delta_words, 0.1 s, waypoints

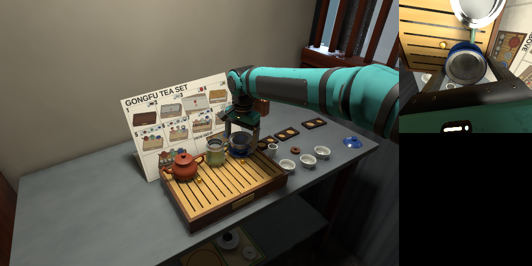R 116 522 697, 0 100 0, -75 0 67, 98. Camera 1425, -3 57 82, 100 6 0

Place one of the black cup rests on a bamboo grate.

R right 10 up 30 away 10 tipaway 0
